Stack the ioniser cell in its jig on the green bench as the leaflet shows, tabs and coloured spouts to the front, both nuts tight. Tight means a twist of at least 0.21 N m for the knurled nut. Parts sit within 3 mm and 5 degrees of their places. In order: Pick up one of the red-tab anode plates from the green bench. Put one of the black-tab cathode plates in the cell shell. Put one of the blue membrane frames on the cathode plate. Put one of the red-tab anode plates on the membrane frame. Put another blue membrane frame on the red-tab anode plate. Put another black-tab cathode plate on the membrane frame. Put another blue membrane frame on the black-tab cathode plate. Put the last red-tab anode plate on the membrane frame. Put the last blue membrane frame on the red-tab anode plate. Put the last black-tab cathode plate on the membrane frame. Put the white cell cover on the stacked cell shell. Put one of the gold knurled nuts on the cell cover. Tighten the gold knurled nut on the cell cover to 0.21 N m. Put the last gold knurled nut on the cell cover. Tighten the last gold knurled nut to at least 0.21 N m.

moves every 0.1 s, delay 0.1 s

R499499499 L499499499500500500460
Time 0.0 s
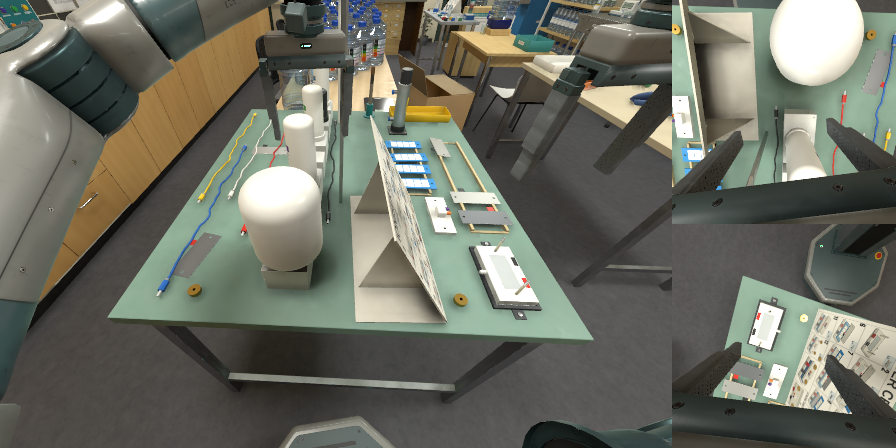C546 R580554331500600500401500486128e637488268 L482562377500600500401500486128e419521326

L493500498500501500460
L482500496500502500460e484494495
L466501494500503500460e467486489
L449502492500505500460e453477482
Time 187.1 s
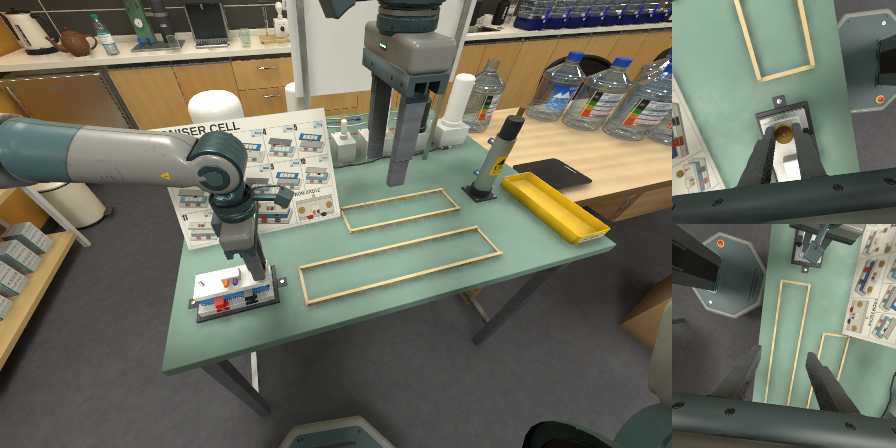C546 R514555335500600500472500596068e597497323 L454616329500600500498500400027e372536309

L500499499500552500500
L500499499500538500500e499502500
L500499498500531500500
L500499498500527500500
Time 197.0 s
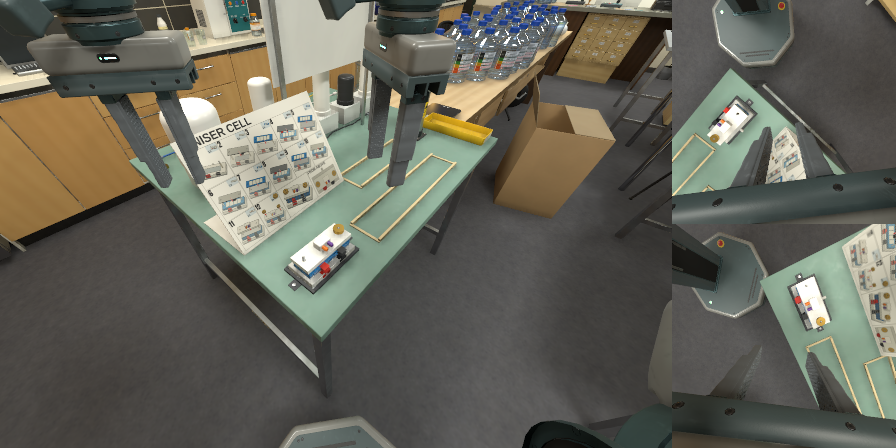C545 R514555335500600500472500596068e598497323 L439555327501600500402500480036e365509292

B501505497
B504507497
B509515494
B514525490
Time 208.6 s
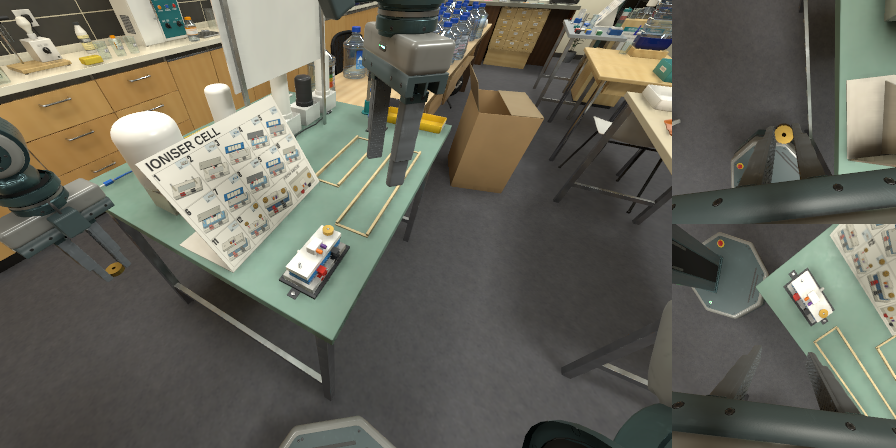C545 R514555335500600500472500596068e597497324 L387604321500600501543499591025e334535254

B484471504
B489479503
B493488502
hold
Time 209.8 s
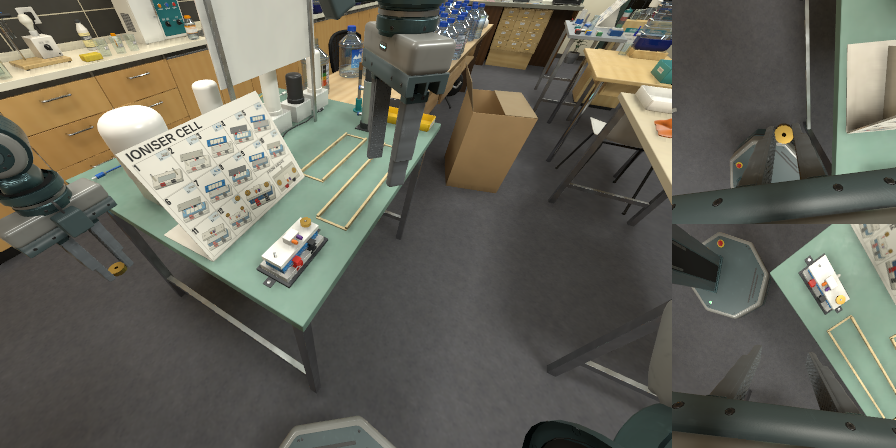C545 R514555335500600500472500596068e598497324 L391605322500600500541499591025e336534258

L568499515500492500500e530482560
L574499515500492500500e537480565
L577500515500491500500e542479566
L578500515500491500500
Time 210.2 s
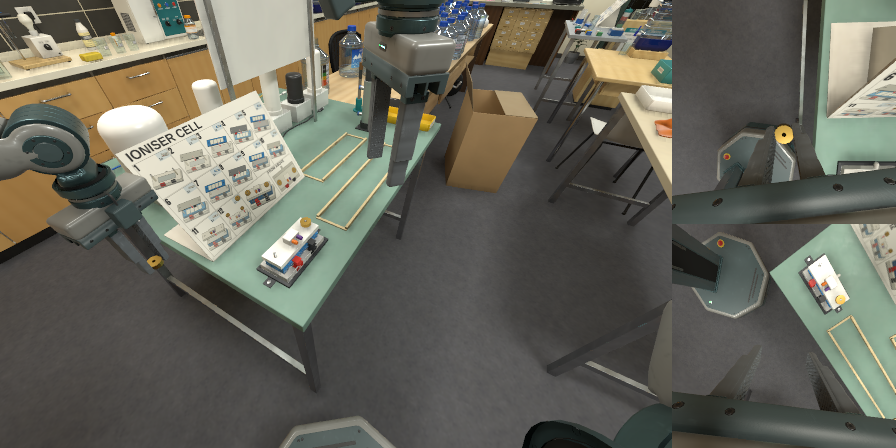C546 R514555335500600500472500596068e597497323 L410605326500600500534500594025e345528276

L578499515500491499500
L578499516500491499500
L578499516500491499500
L578500516500491499500e562489555
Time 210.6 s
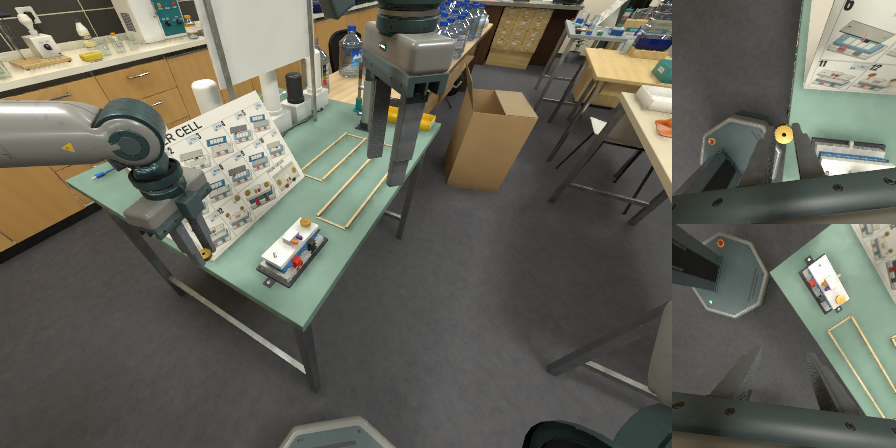C546 R514555335500600500472500596068e597497323 L430605331499600500526500597025e357524291

L576501515500491500500
L571502514501491500500
L557505511501492500500
L542508508501494499500
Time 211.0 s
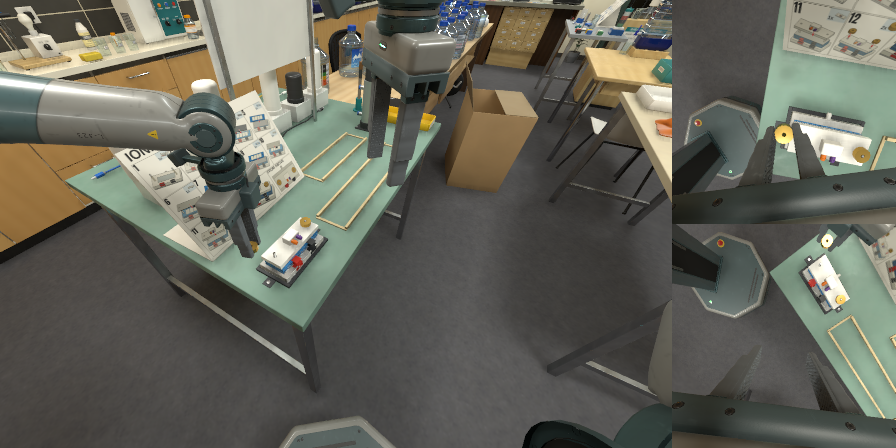C546 R514554335500600500472500596068e597497323 L453605336499600499516501599025e375521307

L525507504
hold
hold
hold
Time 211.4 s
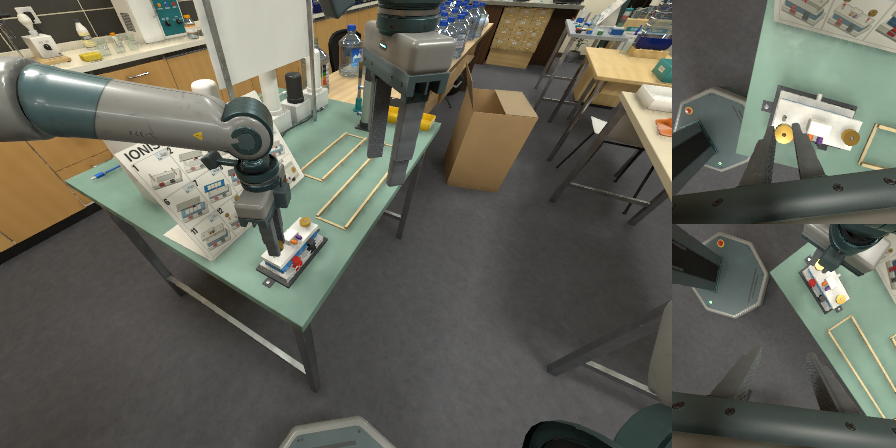C546 R514554335500600500472500596068e597497323 L463607338500600500511500599025e384521313

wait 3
L499499499
hold
hold
L498500500
L496500500
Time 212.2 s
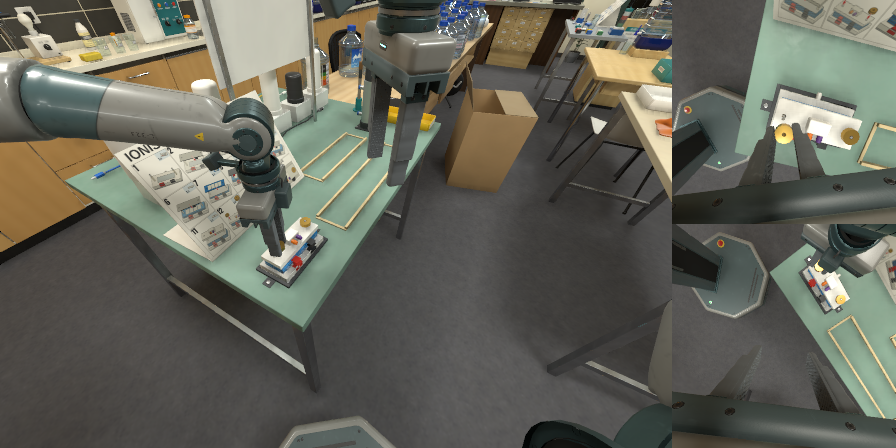C546 R514554335500600500472500596068e597497323 L464608338500600500511500599025e385521314

L494501500
L493500500
L492501500
L492500500
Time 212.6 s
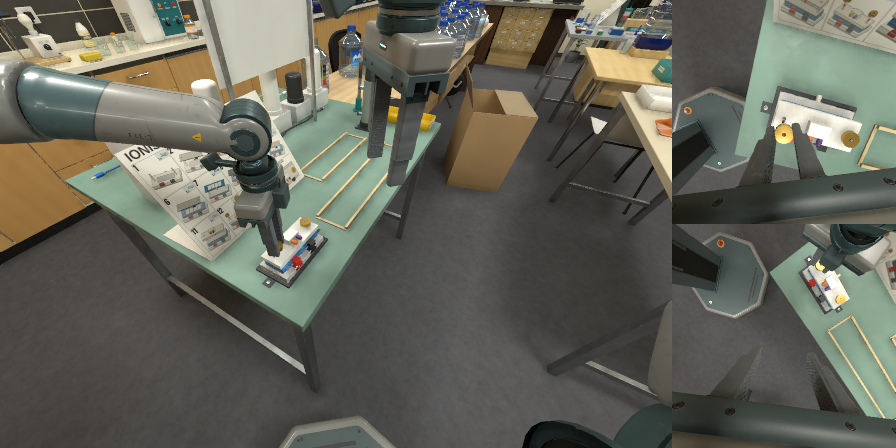C546 R514554335500600500472500596068e597497323 L462608339500600500511500599025e383522313

L493501500
L494502500
L496504500
L497505500
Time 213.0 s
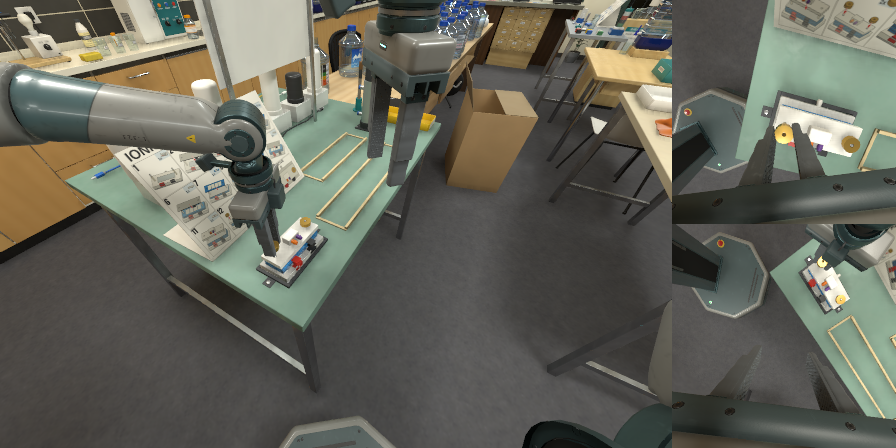C546 R514554335500600500472500596068e597497323 L460609339500600500511500599025e381523312

L499506500
L499507499
L500507499
L500507499
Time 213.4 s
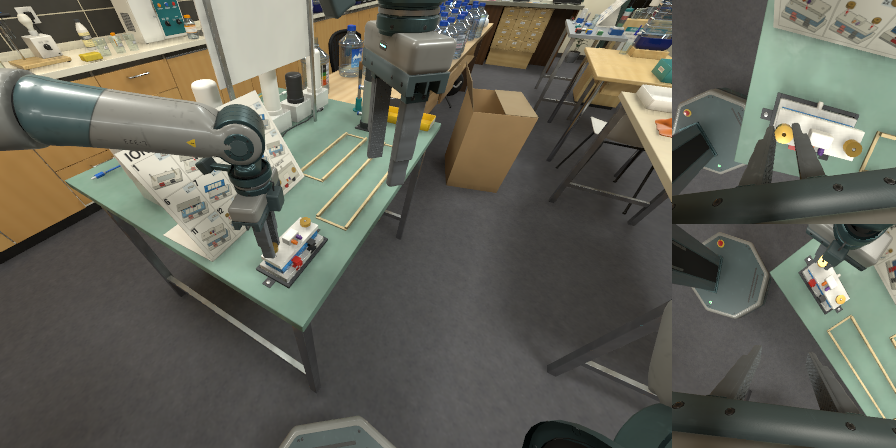C546 R514554335500600500472500596068e597497323 L459611339500600500511500599025e381524312

L500507499
L500499499
hold
hold
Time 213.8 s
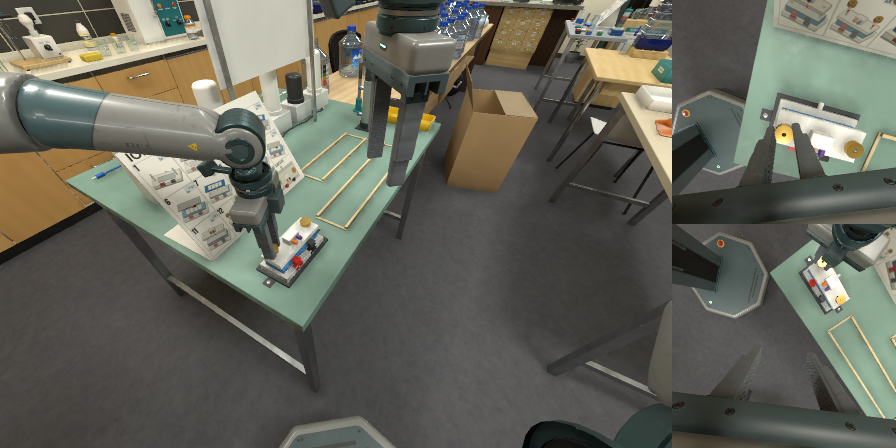C545 R514554335500600500472500596068e597497323 L459611340500600501511499599025e381524313

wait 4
L500500499
L500501499
L500503499
hold
hold
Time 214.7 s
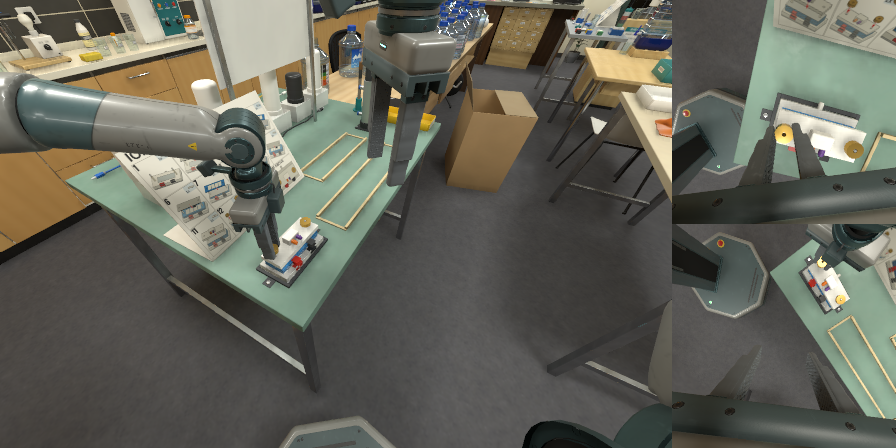C546 R514554335500600500472500596068e597497323 L459611339500600500511500599025e381524313

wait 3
L500503498
L500502498
L499502499
hold
L499502500
L500502500
hold
L501503499
hold
L501502499
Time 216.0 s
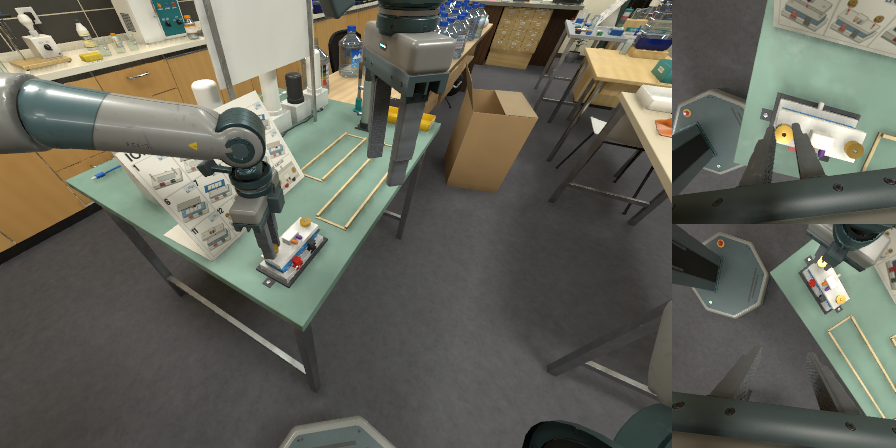C545 R514554335500600500472500596068e597497323 L459611339500600500511500599025e381524313

hold
L502502498
L501502497
L500502497
hold
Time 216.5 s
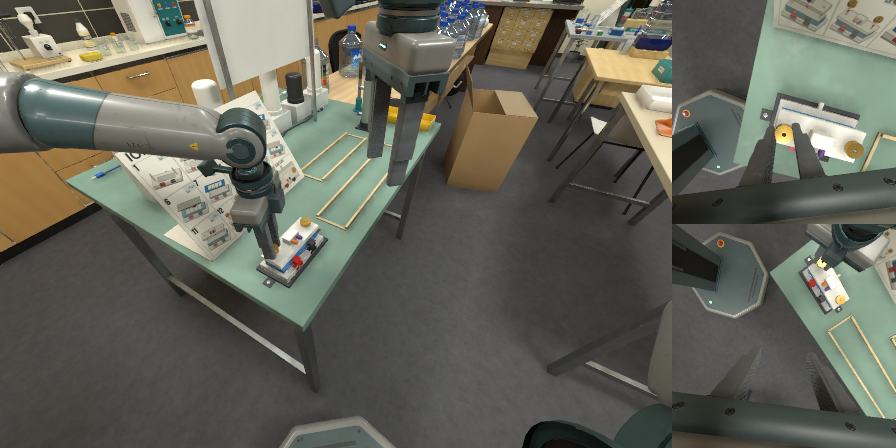C546 R514554335500600500472500596068e597497323 L460611339500600501511499599025e382524313

L499503497499500500500
L499502496
L498502497
L497503498
hold
L497502500
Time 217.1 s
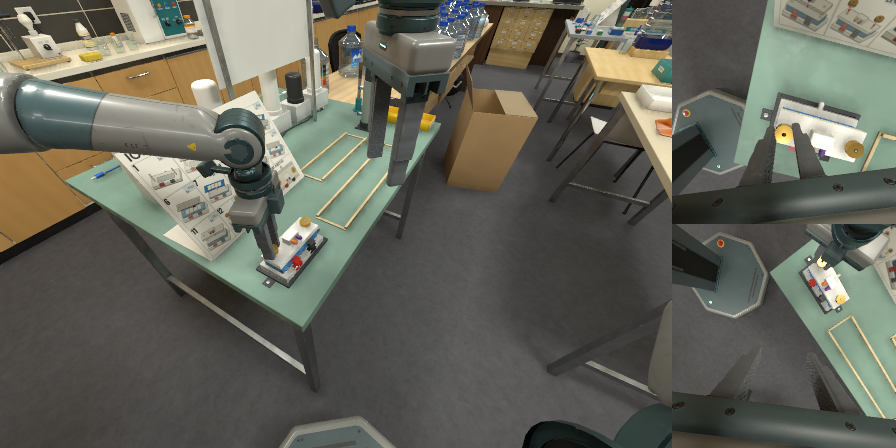C546 R514554335500600500472500596068e597497323 L459611339500600500511500599025e381525312

hold
L497503501
L498503502
L499503502
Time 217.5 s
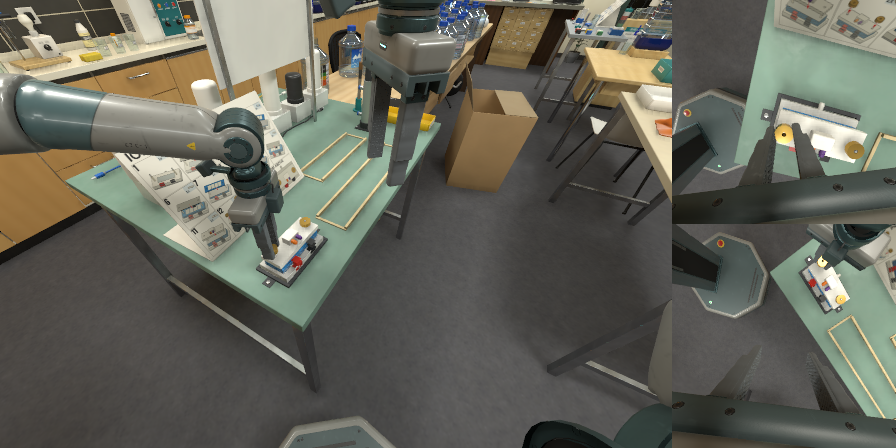C545 R514554335500600500472500596068e597497323 L459611339500600500511500599025e381525312

L500503502
L502503501
L502502501
L503502501
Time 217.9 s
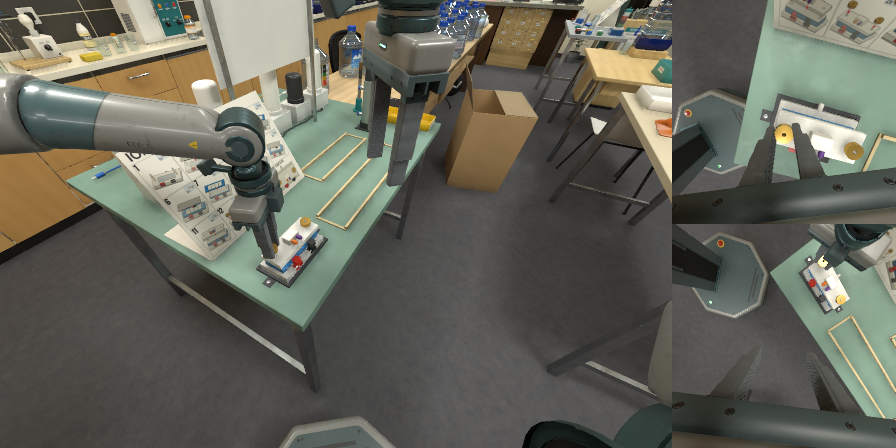C545 R514554335500600500472500596068e597497323 L459611340500600499511501599025e381525313

L504502500
L504502498
L504503497
L503502496
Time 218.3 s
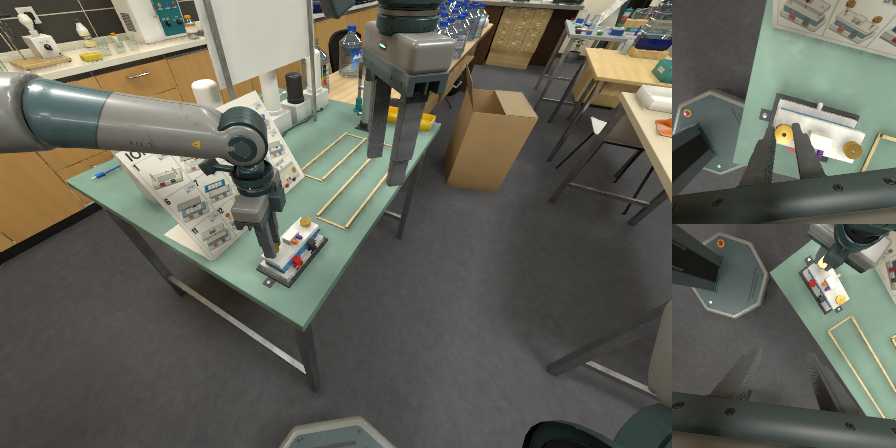C546 R514554335500600500472500596068e597497323 L460611340499600500511500599025e382524313

L502502495
L501502494
L500502494
L498503495
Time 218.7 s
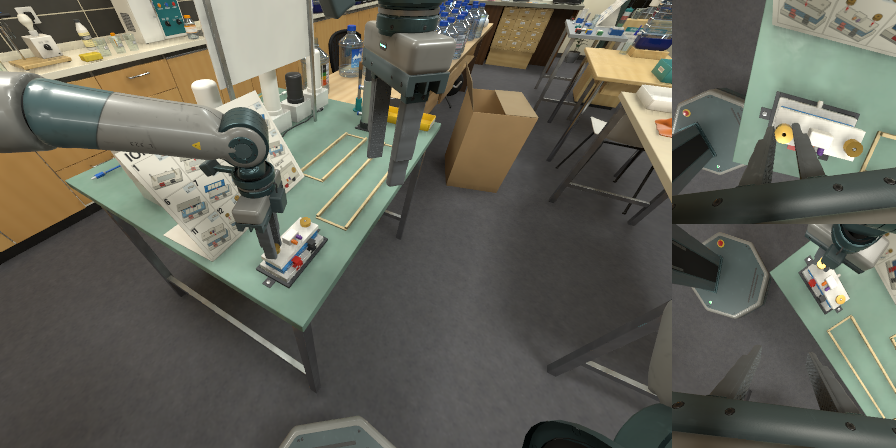C546 R514554335500600500472500596068e597497323 L460611339500600500511500599025e382524313

hold
L497502496
L496502496
L495503497
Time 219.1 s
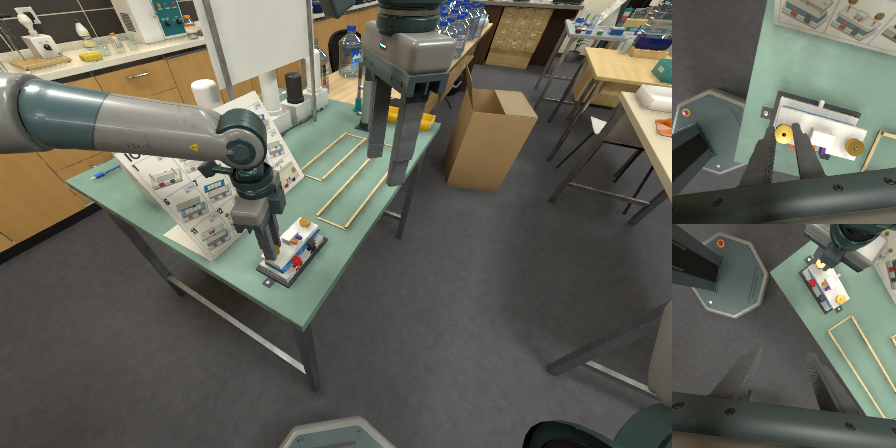C546 R514554335500600500472500596068e597497323 L460611339500600500511500599025e381524313

L495503498
L495502499
hold
L496503501
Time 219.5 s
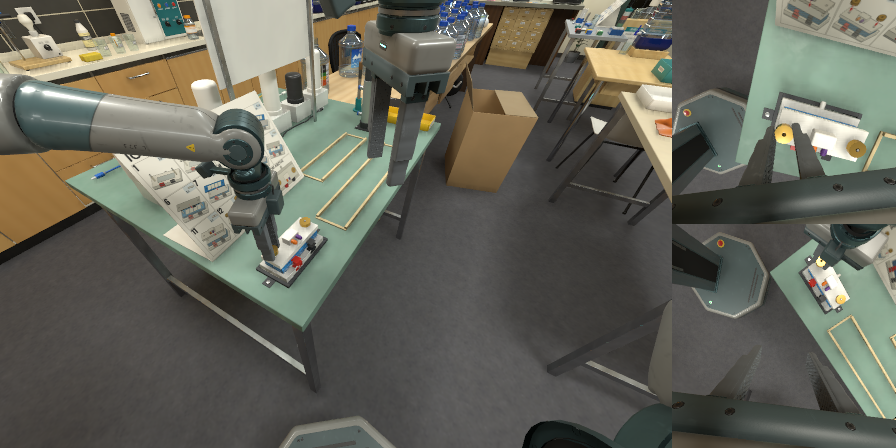C546 R514554335500600500472500596068e597497323 L459611338500600500511500599025e380525312

L496503501
L496503502
L497502502
L498502503
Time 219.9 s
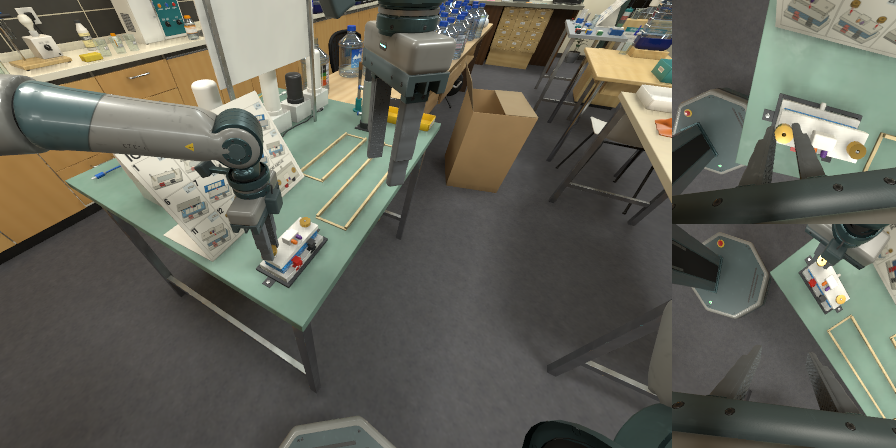C545 R514554335500600500472500596068e597497323 L459611339500600500511500599025e380525312

L498502503
L499503503
L500503502
L501502502
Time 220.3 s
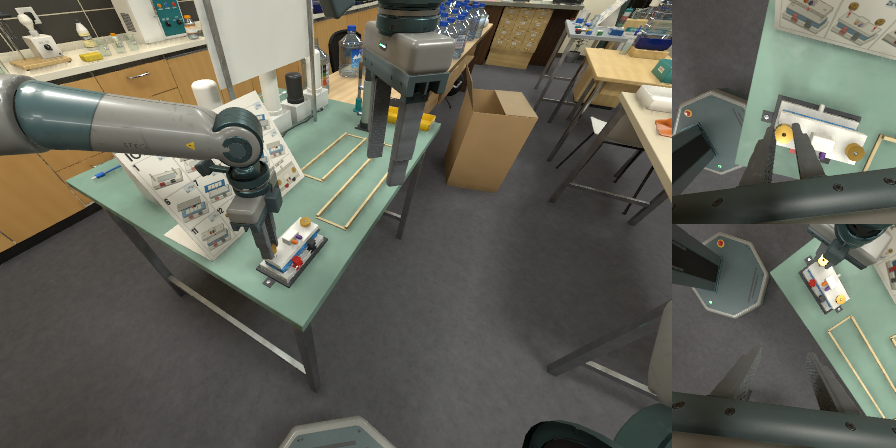C545 R514554335500600500472500596068e597497323 L458611340500600499511501599025e380525312

L502502502
L503502502
hold
L503502501
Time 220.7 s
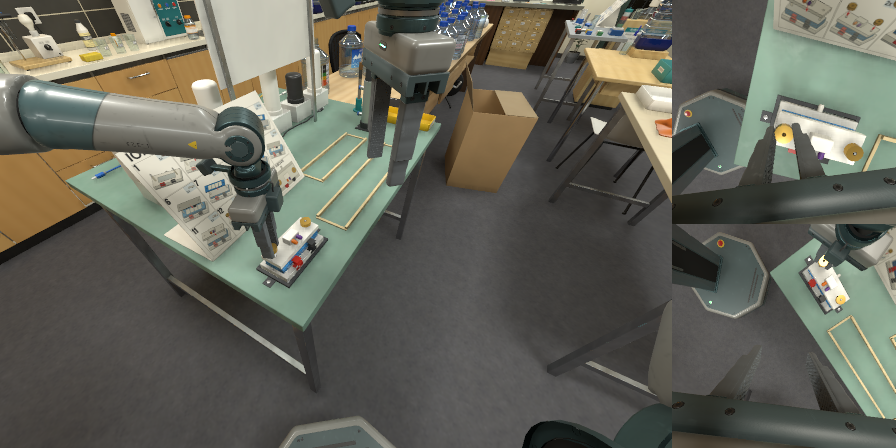C545 R514554335500600500472500596068e597497323 L459611340500600499511501599025e381525313

L504502500
hold
L504502499
L504502498
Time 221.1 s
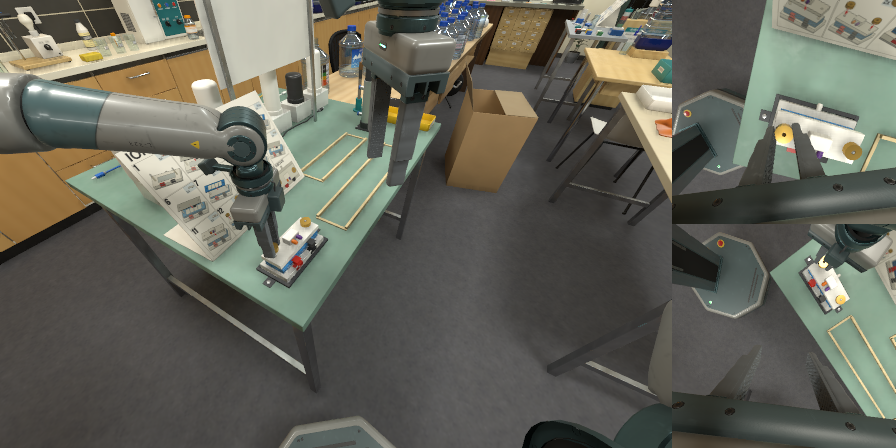C546 R514554335500600500472500596068e597497323 L459611340499600500511500599025e382525313

hold
L503502497
L502502496
hold
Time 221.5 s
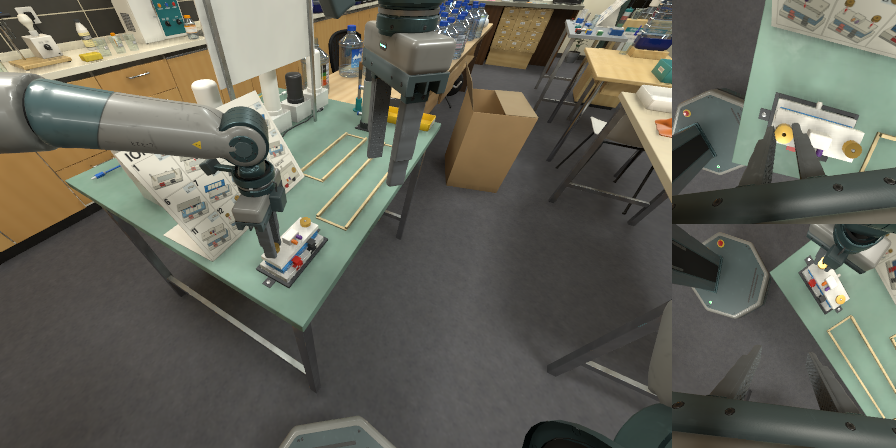C546 R514554335500600500472500596068e597497323 L460611340499600500511500599025e382525313

L501502495
hold
L500502495
L499502495
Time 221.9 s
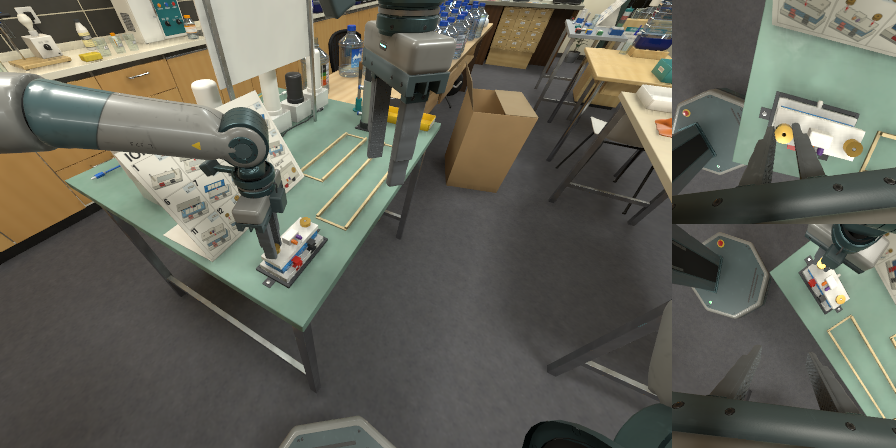C546 R514554335500600500472500596068e597497323 L460611339500600500511500599025e382525313

L499502495
L498503495
L497502496
L497502497
